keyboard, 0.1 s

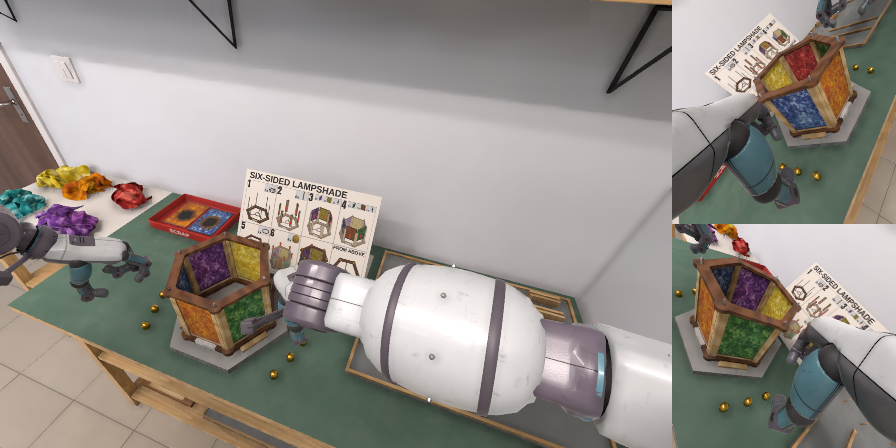R -67 555 387, -2 100 5, -29 -5 95, 34, tips 23 20 141, 24 94 139, 8 54 93. L -464 570 465, 4 100 3, -80 5 -60, 31, tips 24 -23 137, 24 -94 140, 8 -54 93. Base. Camera 723, 3 62 79, 100 -5 0

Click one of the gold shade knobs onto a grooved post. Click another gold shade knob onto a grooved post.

R> a1 f22 w1 x9 thumb 0 3 -1 index 0 -3 1 L> d1 f20 x10 thumb 1 -3 -1 index 1 3 0
